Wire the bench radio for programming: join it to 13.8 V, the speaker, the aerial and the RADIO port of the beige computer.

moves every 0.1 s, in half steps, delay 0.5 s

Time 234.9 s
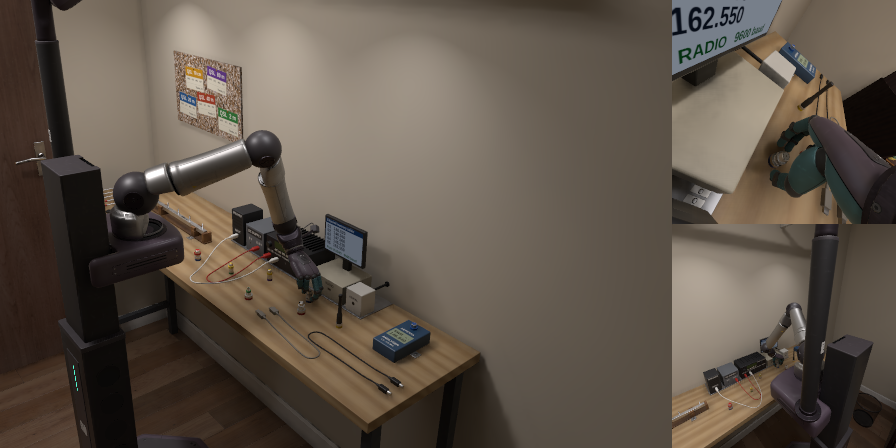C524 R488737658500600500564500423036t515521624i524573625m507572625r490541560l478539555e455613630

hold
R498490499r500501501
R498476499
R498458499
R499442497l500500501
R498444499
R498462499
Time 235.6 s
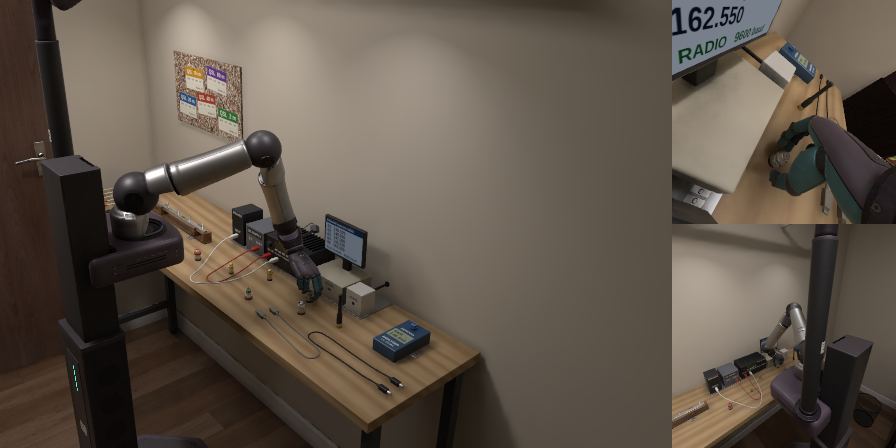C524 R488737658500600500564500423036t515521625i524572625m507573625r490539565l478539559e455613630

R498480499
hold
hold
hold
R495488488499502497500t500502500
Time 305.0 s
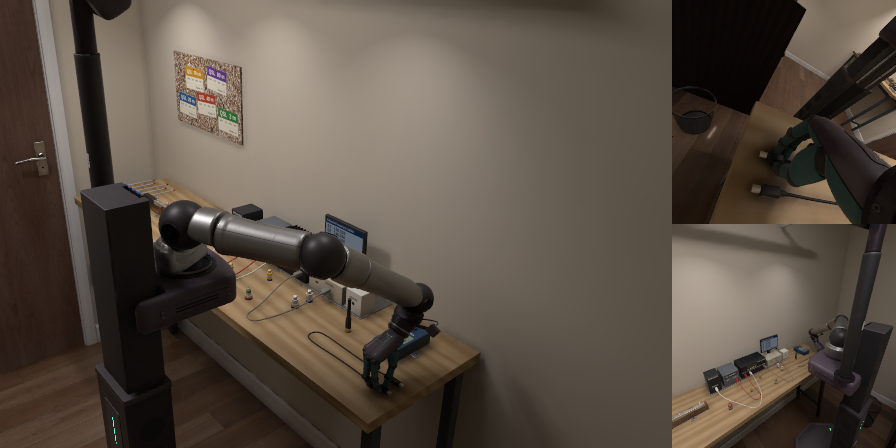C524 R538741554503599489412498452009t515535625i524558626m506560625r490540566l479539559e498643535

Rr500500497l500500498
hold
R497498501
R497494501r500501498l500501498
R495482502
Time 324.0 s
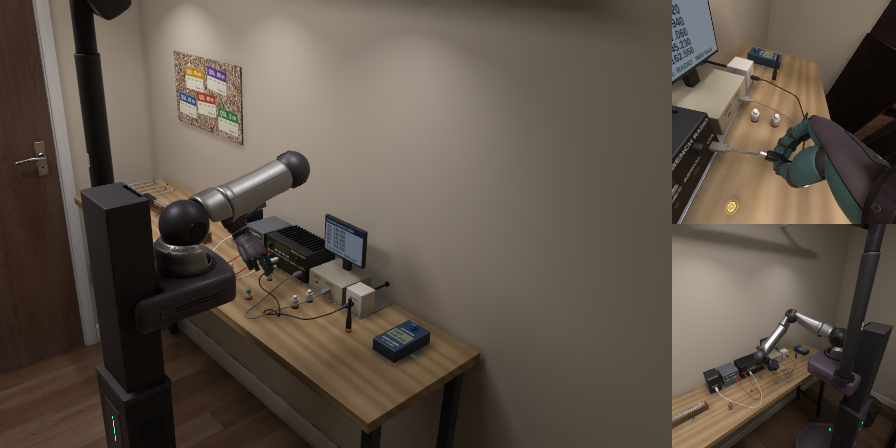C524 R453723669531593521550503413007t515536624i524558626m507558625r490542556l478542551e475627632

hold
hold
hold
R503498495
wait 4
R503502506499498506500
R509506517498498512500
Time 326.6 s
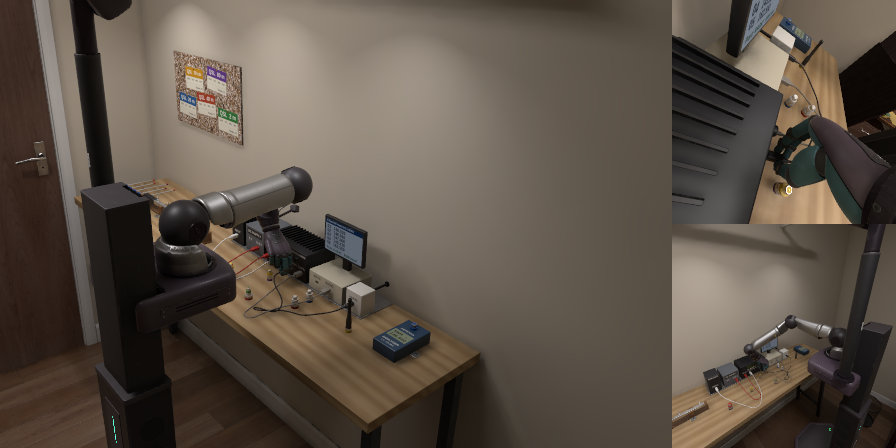C524 R465733688499599511551510415007t515536624i524558626m507558625r490542556l478542551e477638632

hold
hold
R509498508t503526489i497485494m499488494r500501499
R514496512t503527488i497484494
R513496517
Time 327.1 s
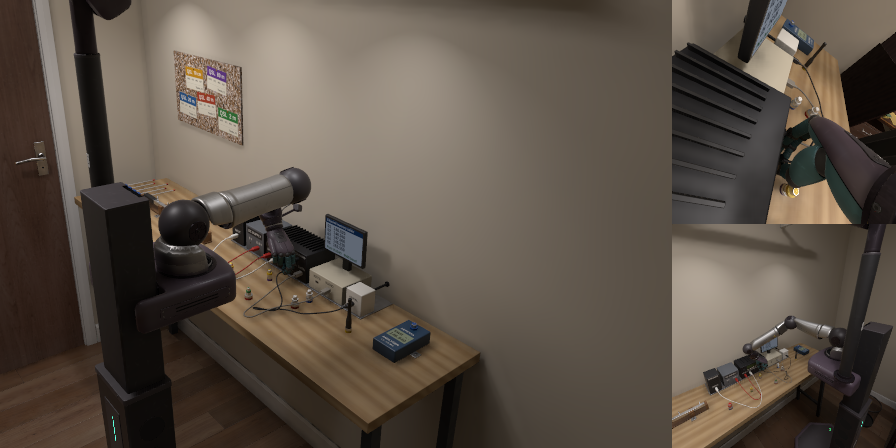C524 R467733690498599511551510415007t515536624i524558626m507559625r490542556l478542551e476639632

R514494520i496484494m499487494
R515494522
R517494523
R514498520
R515498518
R516498516
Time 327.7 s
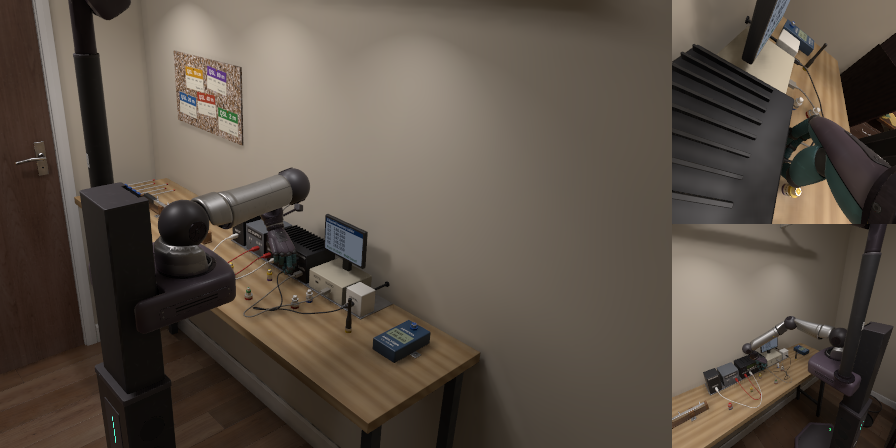C524 R468733691498599510551510415006t514538623i525559626m506559625r490543556l478542551e475640633

R517498514505498498500
hold
R517496514
hold
hold
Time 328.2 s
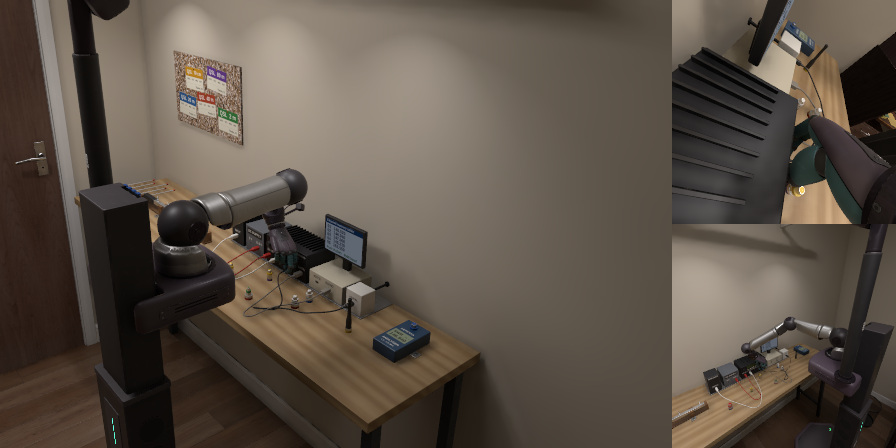C524 R468733693498600510551509414006t513539623i524560627m505561626r490543556l478542551e474641634

R509496505
R503498495
R499498490e512500491
R498498487
R497498489
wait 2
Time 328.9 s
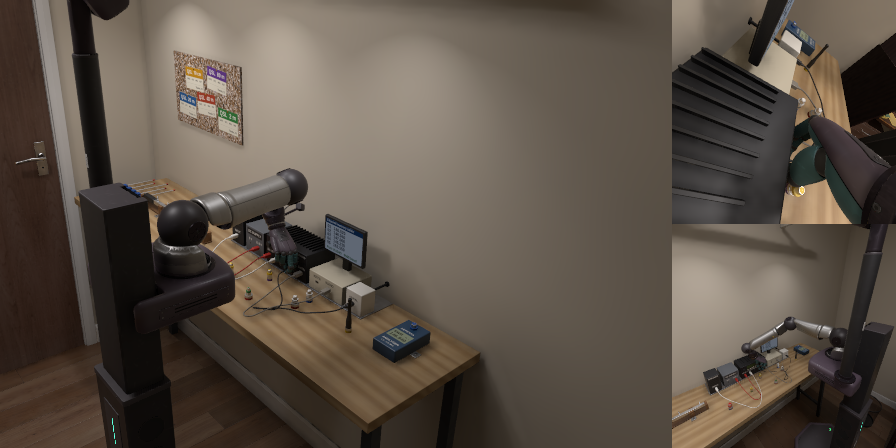C524 R468733692498599510551510414006t513539623i524560627m505561626r490543556l478542551e474640634

hold
R499498497
hold
hold
hold
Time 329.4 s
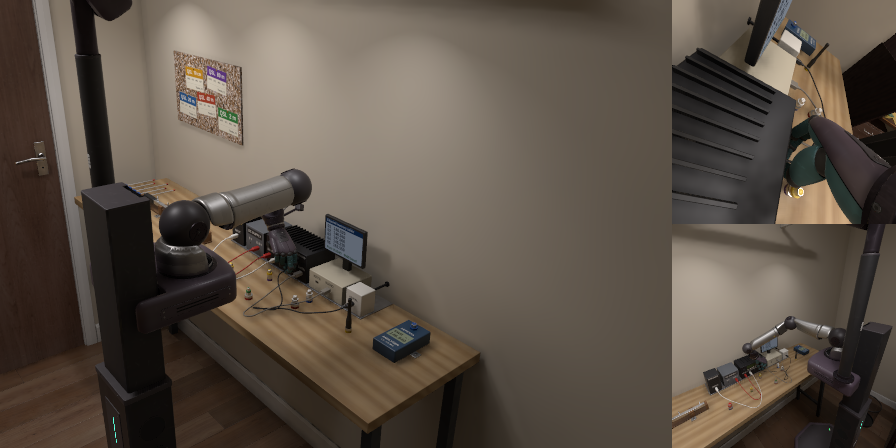C524 R468733692499599512551511415006t514537624i524559626m506559625r490543556l478542551e476640632

R499498497
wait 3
Rt504527488i496482493
Rt503521491i497487495m499490495r500500501l500499501
Rt502503498i499501498m500503498r500499502l501498504
Rt501483501i500516499m500516500r500498505l501498506
Rt501477501i500518499m500520500r500498508l501498507
Rt500476501i500519500m500517501
Rt500488500m500508500
Rt500497500i500511500r500500502l500500501
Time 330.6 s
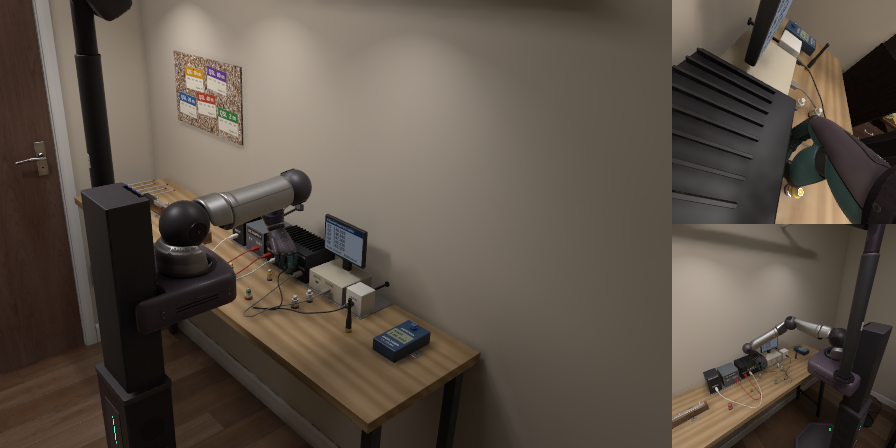C524 R468733692499599512551511415007t514537624i524559626m506559625r490543556l478541551e476640632

Ri500510500r500500502
Ri500511500
Ri500511500
Ri501512500m500499500
Ri501512501
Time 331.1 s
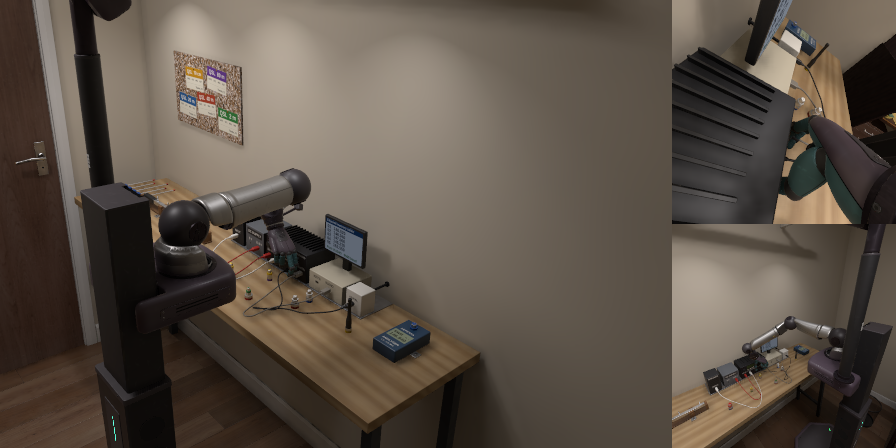C524 R468733692498599512552511415048t515513624i523574625m506580625r490540564l479539559e476640632

R495494484i501513501
R481486469498500499500
R469460457496500495500i501513500
R459430454492500491500
R443406447492494486500i501503500
R422400435493486480500i500493500e478410502
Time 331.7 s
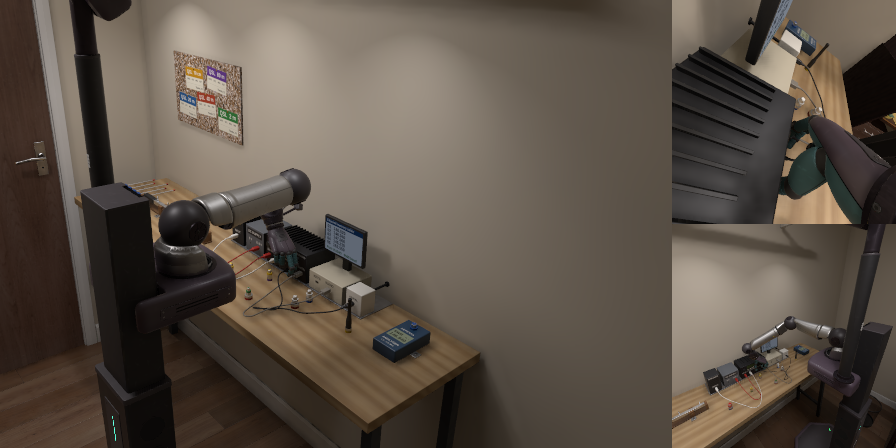C524 R468733692498599512552511415048t515514625i523576625m506579625r490540566l479539559e476640633

R403404420497478480500i500491500e470396499
R393410408502476480500
R392414402507474483500
R391416400510472487500e452392491
R397420405510474490500e446396490
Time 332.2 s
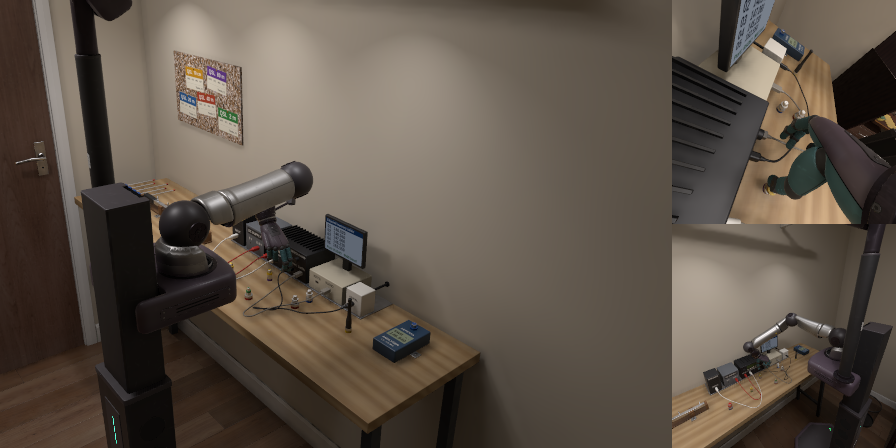C524 R462724685503600509553506415055t515514625i524589626m506579625r490540566l479539559e477633631

R407428416509476492500
R426444431508482493500
R444458448507486495500
R463472463
R478482478503494499500
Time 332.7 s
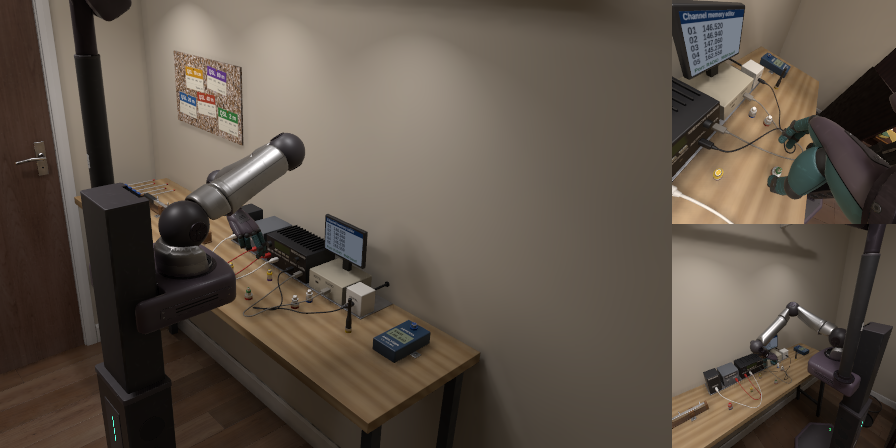C524 R442705669514598512566500425050t515514625i524580626m506579625r490540566l479539559e470612630

R489492487
hold
R497498496
hold
hold
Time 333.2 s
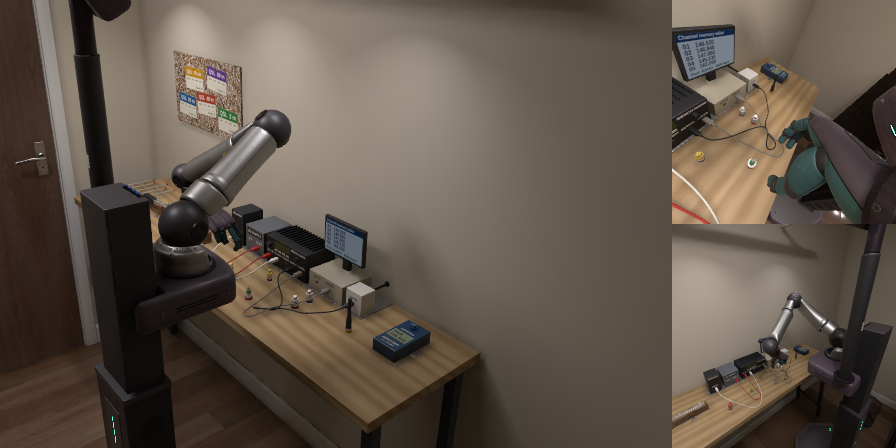C524 R427694656517596521576501435050t515514625i524580626m506579625r490540566l479539559e462599629

hold
hold
hold
hold
hold
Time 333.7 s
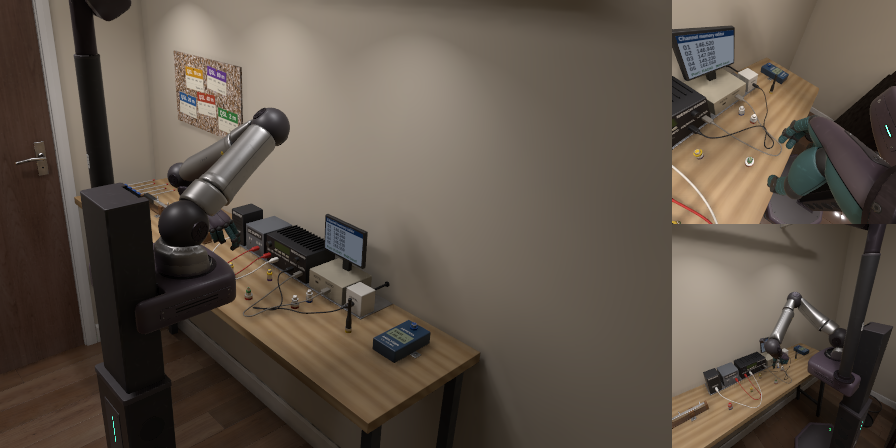C524 R426693655516596521576501436050t515514625i524580626m506579625r490540566l479539559e461598628

hold
hold
hold
hold
hold
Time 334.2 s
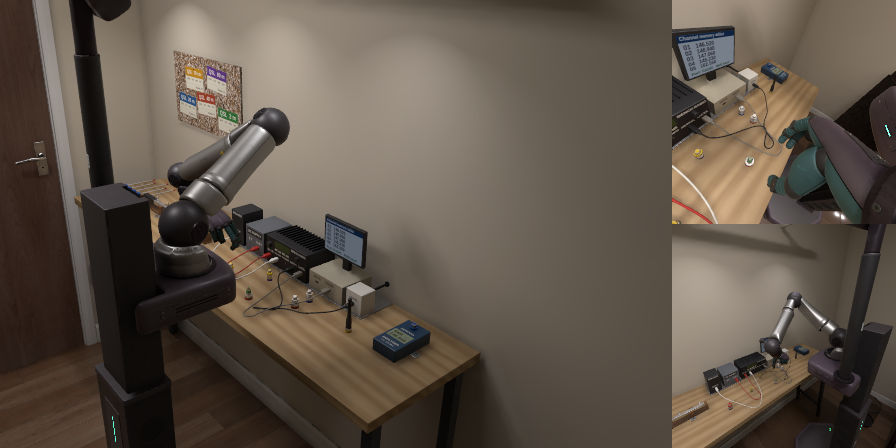C524 R426693655516596521576501436050t515514625i524580626m506579625r490540566l479539559e461598628

done
